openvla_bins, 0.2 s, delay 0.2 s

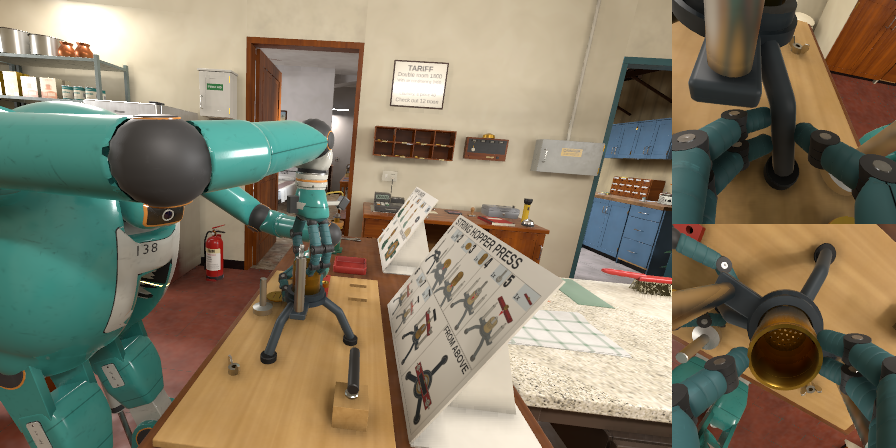R -56 74 635, -7 97 24, 54 23 -81, 48, tips 0 -33 146, 12 32 147, -12 32 147. L -98 171 736, -33 60 -72, -92 -36 13, 13, tips 0 15 144, 12 -16 146, -12 -15 146. Base. Camera 395, 7 -97 -22

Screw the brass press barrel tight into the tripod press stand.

128 128 128 134 45 108 114 128 127 128 128 129 128 128 129 128 128 128 128 128 128 128 0 128 128 128 128 128 128 128 128 128 128 128 128
